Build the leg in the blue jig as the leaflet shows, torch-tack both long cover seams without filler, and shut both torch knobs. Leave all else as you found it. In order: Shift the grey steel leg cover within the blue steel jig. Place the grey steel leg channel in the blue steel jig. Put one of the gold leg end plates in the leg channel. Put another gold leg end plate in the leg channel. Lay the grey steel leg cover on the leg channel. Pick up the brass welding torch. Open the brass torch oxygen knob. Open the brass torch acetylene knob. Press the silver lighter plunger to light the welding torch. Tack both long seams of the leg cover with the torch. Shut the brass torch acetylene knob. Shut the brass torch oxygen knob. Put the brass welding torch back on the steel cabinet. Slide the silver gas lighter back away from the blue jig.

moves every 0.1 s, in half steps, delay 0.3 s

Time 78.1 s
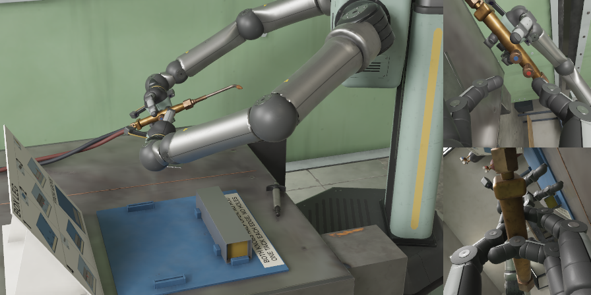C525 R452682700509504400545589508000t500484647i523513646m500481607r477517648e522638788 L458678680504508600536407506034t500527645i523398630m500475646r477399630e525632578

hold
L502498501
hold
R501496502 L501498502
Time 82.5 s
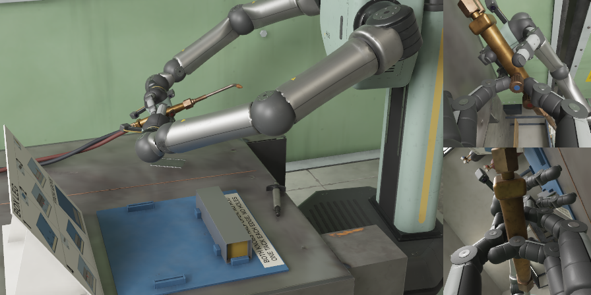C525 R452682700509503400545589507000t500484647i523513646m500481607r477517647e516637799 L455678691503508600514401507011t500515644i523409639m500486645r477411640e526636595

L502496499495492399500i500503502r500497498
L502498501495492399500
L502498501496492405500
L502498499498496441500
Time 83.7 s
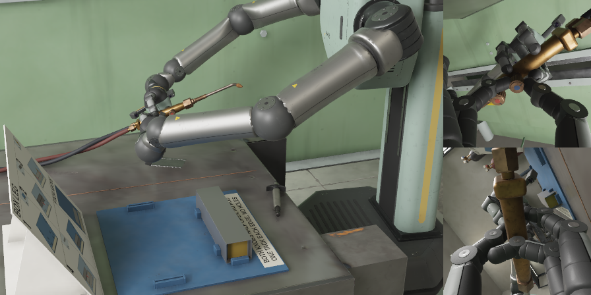C525 R452682700509503400545589507000t500484647i523513646m500481607r477516647e515637799 L455678691503508600407465506011t500515644i523416643m500486645r477415642e527641600

hold
L503496497t500485493m500523489r500498499
L504496495t500501500m500501500r500499500
L502496492m500499500
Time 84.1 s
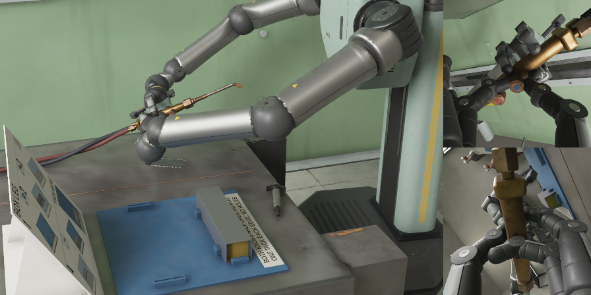C525 R452682700509503400545589507000t500484647i523513646m500481607r477516647e515637799 L455678691503508600407464506011t500515644i523418644m500486645r477415642e527641600

L501496490
L501496482t500500499
L503496476500500508500t500501500i500499499m500500499r500498499
L507494477502504544500t500505500i500496498m500496500r500496497
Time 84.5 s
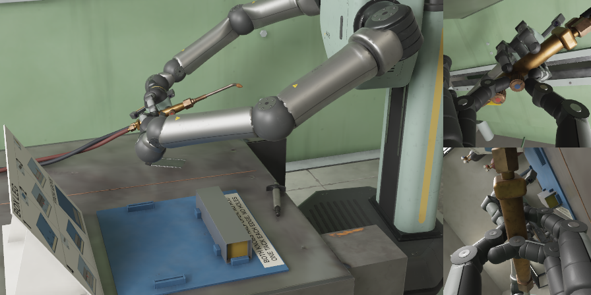C525 R452682700509503400545589507000t500484647i523513646m500481607r477516647e515637799 L455677690503508600407464506016t500517644i523418644m500484646r477415643e527641599

L512492480504508582500t500508501i500488493m500492501r500490493
L518492486505508601500i500487491
L523490494504508603500t500505501i500487490m500495501r500490493
L525488499504508605500i500492493r500491493
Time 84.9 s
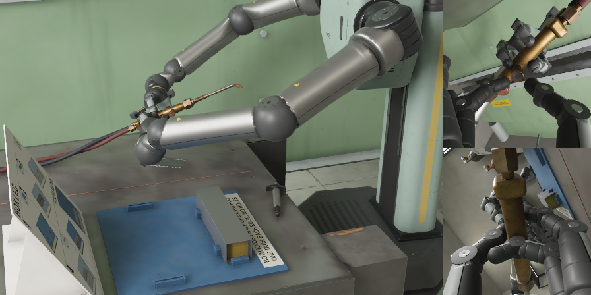C525 R452682700509503400545589507000t500484647i523513646m500481607r477516647e516637799 L455677686504508600418444507019t500519644i523415642m500482645r477414642e528640596

L525488501504508605500i500492493r500492493
L520492504504508603500t500501500m500499500e506492485
L513492504504508595500t500501500i500494495r500497497
L510496503504506561500i500494495r500496496
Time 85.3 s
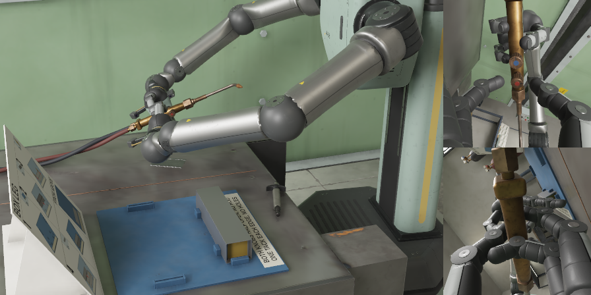C525 R452682700509503400545589507000t500484647i523513646m500481607r477516647e516637799 L460675684503508600483402509031t500525645i523405636m500476646r477402633e531637588

L504498501r500496496
hold
Li500498498
L502498501t500498500m500501500r500496497
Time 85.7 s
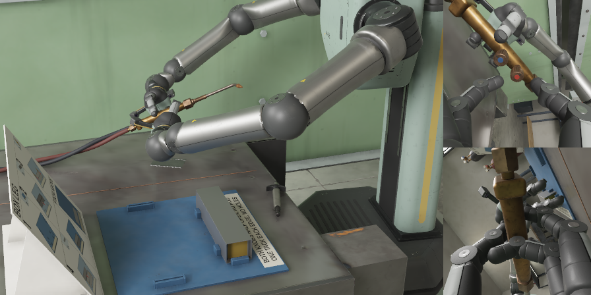C525 R452682700509503400545589507000t500484647i523513646m500481607r477516647e516637799 L462674685504508600538408506032t500526645i523400632m500476646r477401632e532634585

L503498511500498500500t500495500m500505500
L502498521t500491500m500508500
L502498523500498500500t500489500m500511500
L501498517t500496499i500498498m500506498r500501500
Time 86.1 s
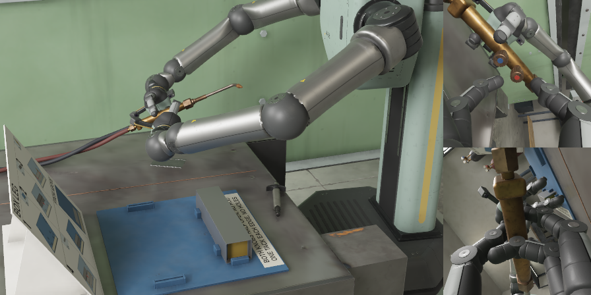C525 R452682700509503400545589507000t500484647i523513646m500481607r477516647e516637799 L462674685503508600538408506031t500525645i523399631m500476646r477400631e532634585

L504500509t500486495i500501500m500520492r500503503
L502498507t500477488i500503502m500534480r500506505
L503498505t500471484i500505504m500541473r500506505
L503498505i500505504r500507506
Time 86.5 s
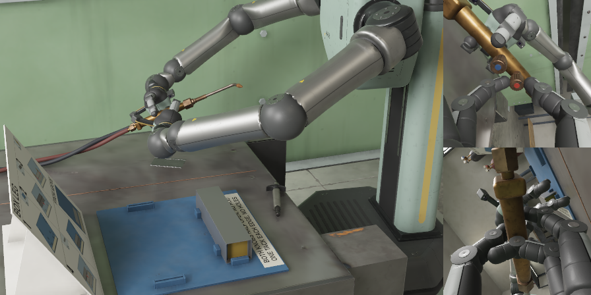C525 R452682700509503400545589507000t500484647i523513646m500481607r477516647e516637799 L462674690502508600538408506015t500517645i523400631m500484646r477399630e531635587

Rm500498499 L501498502499500498500t500472484i500504503r500506504
Rm500497498 L502498501499500489500r500503502
Rm500495498 L502498501498496454500i500502501r500503502
Rm500493499 L502498501498492418500i500502501r500505503
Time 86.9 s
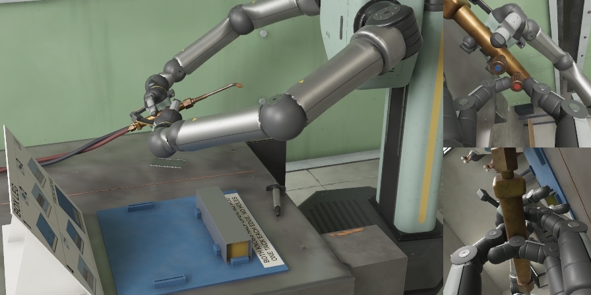C525 R452682701509503400545589507000t500484647i523513646m500481607r477516647e516637799 L462674691502508600537407506011t500515644i523408638m500486645r477407637e531635587

Rm500492499 L502498501499492402500
L502496501498492398500i500504502
L502496501498492398500i500505503r500504502
L502498501497492399500
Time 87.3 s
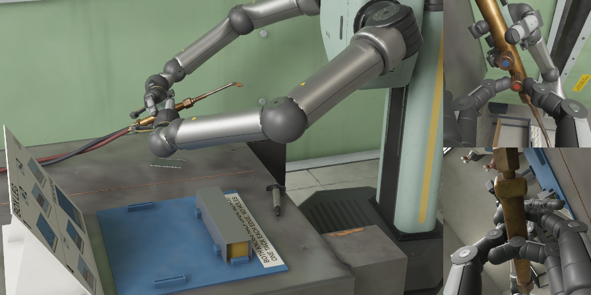C525 R452682700509503400545589507000t500485647i523513646m500481606r477516647e516637799 L462674691502508600495400508011t500515643i523411640m500486645r477412640e532637587

L502498501498492398500t500473485i500505502m500541473r500504502
L502498501497492406500
L502496501498494441500r500503502
Li500504502r500503501
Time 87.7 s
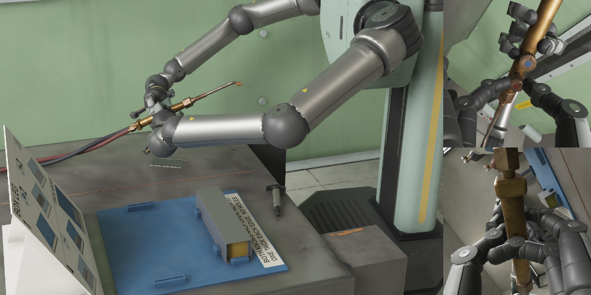C525 R452682700509503400545589507000t500484647i523513646m500481606r477516647e516637799 L462674691502508600425434507011t500515643i523415642m500486645r477416643e533641589

L502496501501500498500
L502498501
Lt500479490m500532482
L502496494t500493497i500499499m500512495
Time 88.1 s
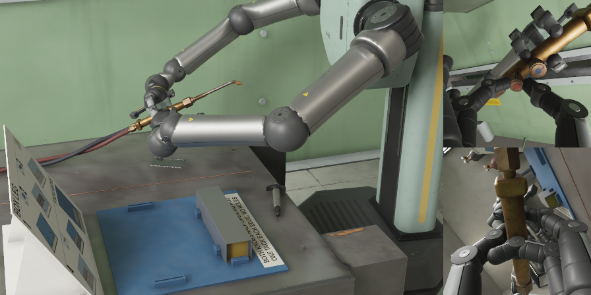C525 R452682700509503400545589507000t500484647i523513646m500481606r477516647e516637799 L462674691502508600407465505011t500515643i523420644m500486645r477420644e533644591

L501496490t500501500i500498499m500500501
L501496482m500499500
L502494471
L504492443495504505500t500501500m500500499
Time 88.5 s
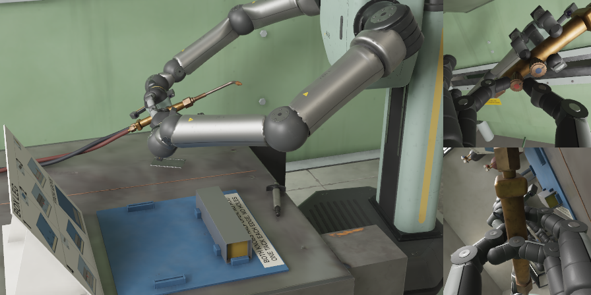C525 R452682700509503400545589507000t500484647i523513646m500481606r477516647e516637799 L462674690502508600407465505013t500516644i523422645m500485645r477421644e533644591

R502496501502500501500 L506492419488506507500t500504500i500493496m500496500r500492496
R498502508515500504500 L526496414476510510500t500509501i500486492m500492501r500485491
R494508515531500507500 L550502427469516514500t500512501i500486492m500489501r500484490
R491506516539502509500 L566506435464520517500t500514501i500487491m500487501r500485490
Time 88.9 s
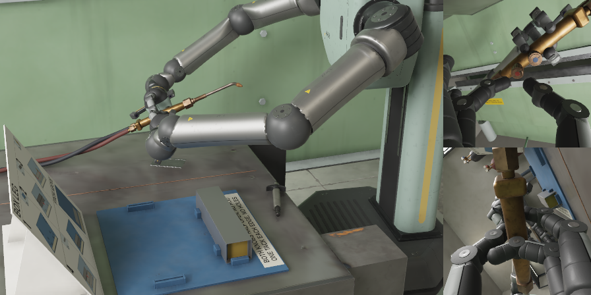C525 R452682700509503400545589507000t500484647i523513646m500480606r477516647e516637799 L462673681504511599408463508015t500517644i523420644m500484645r477420644e534641587

R494506513538502511500 L577510441462520518500t500514501i500490492m500487501e522440452
R495506511538500511500 L581510442459520520500t500512500i500492493m500489500r500494495e525448455
R496504505539500509500 L582512444459522520500t500508500r500497497e525448461
R496500501539502509500 L582512446460522518500e526448466
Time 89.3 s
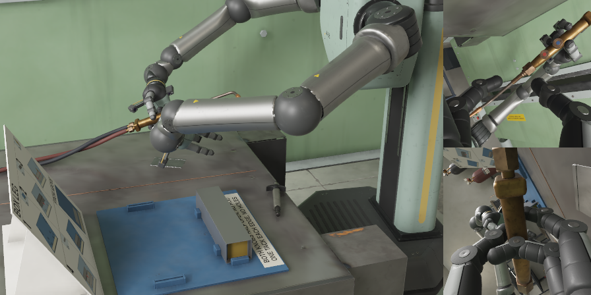C525 R450685703507526404540587527000t500484647i523513646m500481606r477516647e513627802 L473675665512535593414457527038t500528645i523405635m500472646r477402633e537628575

R499500498539502509500 L582512446460522518500m500498500e531450469
R500498492539500509500 L581512450460522518500r500497498
R501496488539500509500 L580514458460520518500i500499500
R500496484539502509500 L579522470460520518500r500496497
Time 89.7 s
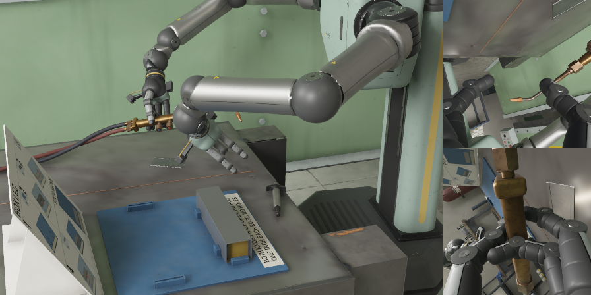C525 R449687704503553415534579551000t500484647i523513646m500481606r477516647e510615802 L491679652517564575426458553056t500537645i523398629m500464646r477401632e545616565

R502498480539502509500 L577526484460522518500r500498498
R503498474538502511500 L577532501460522518500
R505498474535502510500 L573538514462520518500
R505496483521502506500 L569542528462520518500r500498498e440490543
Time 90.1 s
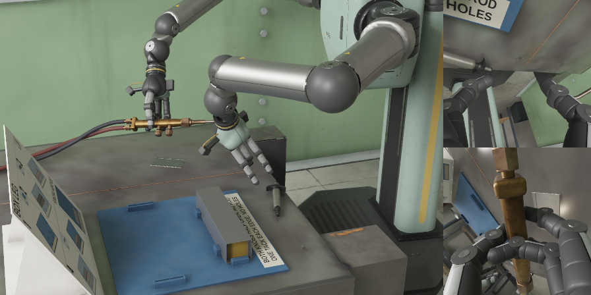C525 R449688702498576435529563572000t500484647i523513646m500481606r477516647e506605797 L509684644516585550441468574057t500538645i523397629m500463647r477397629e552609560

R503496497508500500500 L565542535464518519500r500497497e415480567
L562540536466516517500e402474589
Re499502496 L559540533467516515500e395468616
L540526522478512512500e424476599
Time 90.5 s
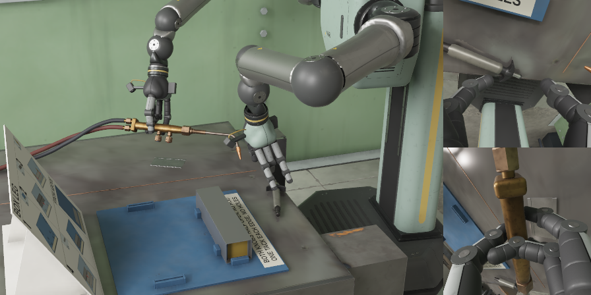C525 R450689697493587452527548583000t500484647i523513646m500480606r477516647e501598787 L524693647509597521457485589057t500538645i523397629m500463647r477400631e545607564

Le471488544
L504500499498500499500
hold
hold
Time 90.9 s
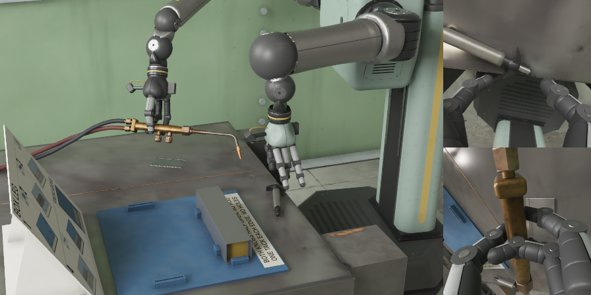C525 R450690698494587452527548584000t500484647i523513646m500480606r477516647e500598786 L534701652500600500467500594057t500538645i523397629m500463647r477400631e525601585

hold
L501498502
hold
L499500502
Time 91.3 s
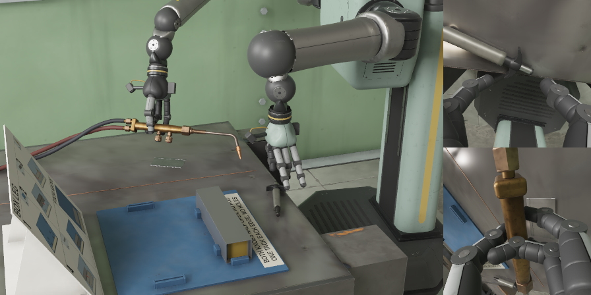C525 R449690698494587452527548584000t500484647i523513646m500480606r477516647e500597786 L534701652500600500467501594057t500538645i523397629m500463647r477400631e524600587

hold
L502498501
hold
R503494490499502502500
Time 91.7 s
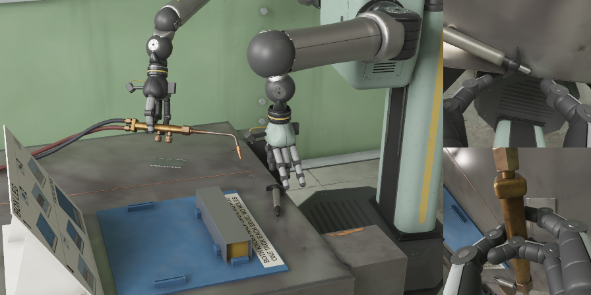C525 R449689698494587452527548584000t500484647i523513646m500480606r477516647e500597786 L534701652500600500467500594057t500538645i523397629m500463647r477400631e524600587

R505496460499506502500
R507500431498508501500
R508500421497510503500
R509498424497510503500
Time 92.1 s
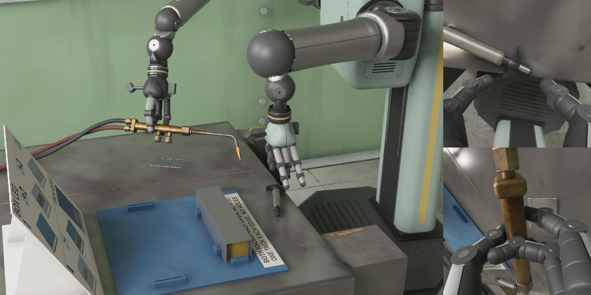C525 R450689696492587452527548583000t500484647i523513646m500480606r477516647e500597786 L534701652500600500467500594057t500538645i523397629m500463647r477400631e524600587

R515494425498508501500
R521492425498508501500 L502504501
R527488427497508503500 L502516499500502500500
R534490433499508504500 L502526499500504500500
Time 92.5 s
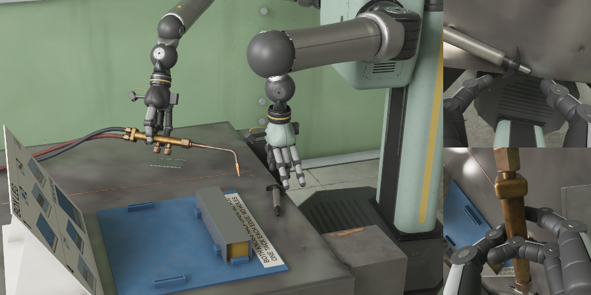C525 R451691679488586451532550580000t500484647i523513646m500480606r477516647e497600776 L534701652500600500467500594057t500538645i523397629m500463647r477400631e524600587

R543490437498506501500 L502528501
R546492448498504501500 L500526500
R543498466 L502524501
R539502480 L502520501
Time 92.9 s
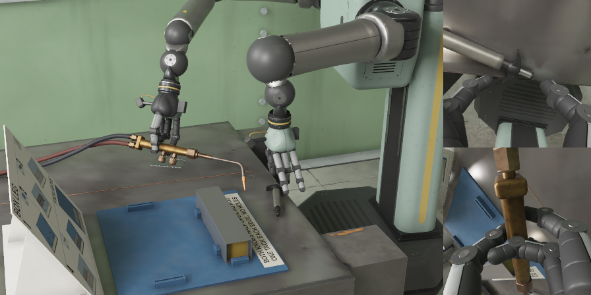C525 R457689663483585451535552578000t500484647i523513646m500480606r477516647e494602766 L534705652501600500469500595057t500538645i523397629m500463647r477400631e524603587

R536504489e497504489 L502512501
R538506492e500500494
R540506492
R539506494
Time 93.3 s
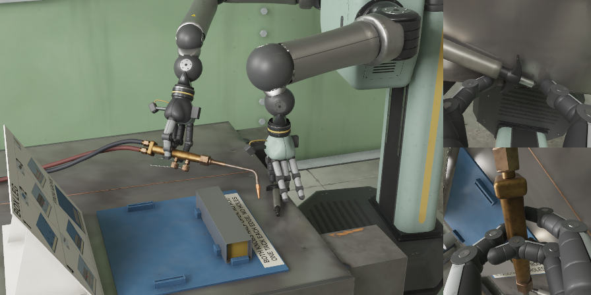C525 R466690656482585450536553577000t500484647i523513646m500480606r477516647e493603761 L534710652501600500468500595057t500538645i523397629m500463646r477400631e524608588

R539506494 Lt500501500
R533506495
R519502497
Lt500501501
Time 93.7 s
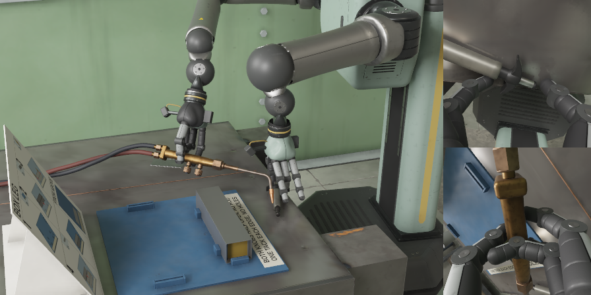C525 R474693654482585450536553577000t500484647i523513646m500480606r477516647e493604760 L534710652500600500468500595057t500538645i523397629m500463646r477400631e524608587

hold
R502494501
Lt500498500m500502500r500498498
R502496501 Lt500495500m500506500
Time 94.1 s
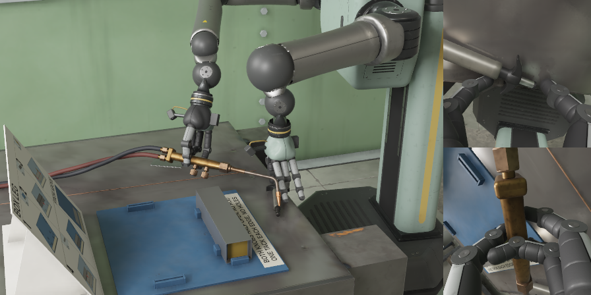C525 R477694654482585450536553577000t500484647i523513646m500480606r477516647e493605759 L534710652500600500468500595057t500538645i523397629m500463646r477400631e524608587

R502498499500502500500 Lt500491500m500509500
R504498499 Lt500488500m500512500r500497497
Lt500488500m500512500
R502496501 Lt500487500m500512500
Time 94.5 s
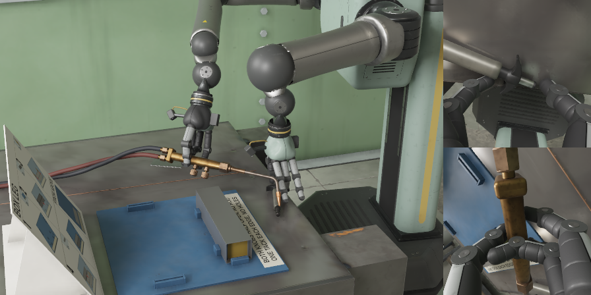C525 R477694653482585450536553577000t500484647i523513646m500480606r477516647e493605759 L534710652500600500468500595053t500537645i523397629m500466647r477401632e524608587

Lm500504500
Lt500491497i500501501m500513495r500498498
Lt500480492i500504503m500531486r500501500
Lt500470485i500506505m500546473r500503503
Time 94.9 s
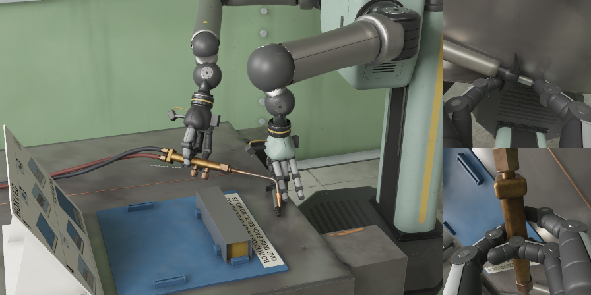C525 R478694653481585451537553577000t500484647i523513646m500480606r477516647e493605759 L534710652500600500468500595035t500528646i523397629m500475647r477401632e524608587

Lt500470485i500506505m500542475r500505504
Lt500469486i500506505m500539478r500505503
Li500506505r500505503
Lt500480491i500507505m500521489r500504503
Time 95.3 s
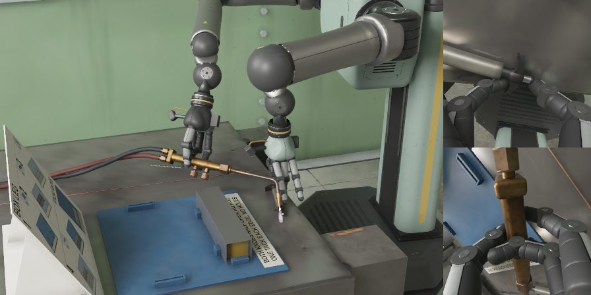C525 R478694653482585451537553577000t500484647i523513646m500480606r477516647e493605759 L534711652500600500468500595020t500523643i523401633m500485643r477405635e524608587

Lt500481492i500507505m500520490r500507504
Lt500482492i500505503m500519490
R492476498 Lt500489495i500499500m500511495r500502501
R481450495 Lt500507501i500493495m500488505r500490493
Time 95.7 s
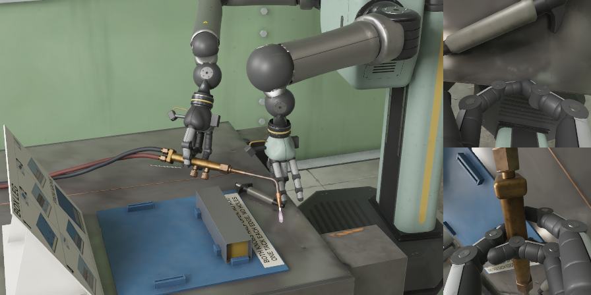C525 R478694653482585451537553577000t500484647i523513646m500480606r477516647e493605759 L534711652500600500468501595000t500512641i523407637m500501638r477410639e524608588

R473436492 Lt500523503i500490492m500467508r500484488
R471440494 Lt500526502m500464507r500485489
R467456505496504499500 Lt500521502m500472504r500490492
R464474517492510498500 Lt500516501i500497498
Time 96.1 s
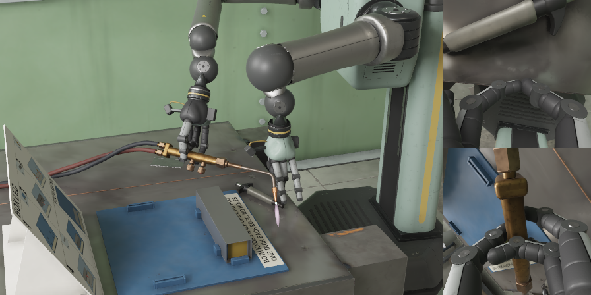C525 R475688652481585451537553577000t500484647i523513646m500480606r477516647e493603758 L534711652500600500468501595000t500514643i523406636m500497641r477410639e524608588

R471490521492510498500 Lt500511500
R484496514494506498500 Lt500509500i500496497m500497500r500498498
R491500510496506499500 L502496501i500495496m500497500
R490502512496506499500 L502488501t500501500
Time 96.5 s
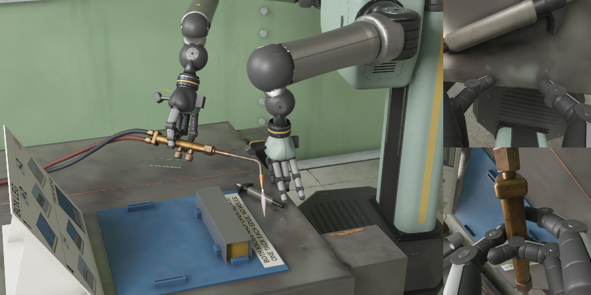C525 R467681654480584449541555573000t500484647i523513646m500480606r477516647e493599761 L534710652500600500468500595053t500536645i523403634m500465647r477399631e524608587

R490502512496504499500 L501468502t500497500m500499500
R489500511496504499500 L501450502502500501500t500495500m500501500
R489500511496506499500 L504452501512494495500
R490500512496506499500 L508466502527486485500
